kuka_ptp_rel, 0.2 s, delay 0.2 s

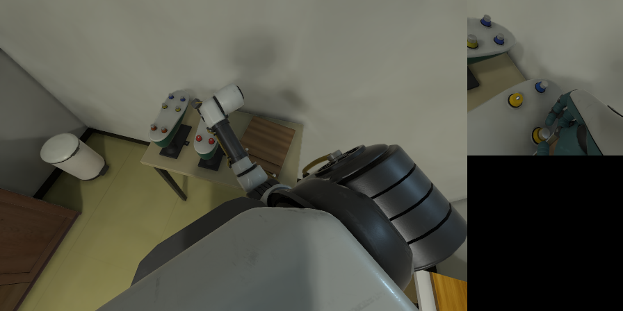R joints 13 2 101 -14 -80 24, 497 -283 189, 0 0 -100, 90 -43 0, 12, tips 15 28 107, 18 66 108, 7 43 70, -10 40 61, -22 40 55. Torso joints 441. Base. Head -33 61. Camera 47 -39 785, 40 -26 -88, -54 -84 0

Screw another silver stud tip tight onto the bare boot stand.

PTP_REL {A1 -2.34, A2 4.58, A3 6.40, A4 7.25, A5 -3.15, A6 -3.68}
GRIP(11.4)
SET_ring({ring_x 0.0, ring_y 0.0, ring_z 1.2})
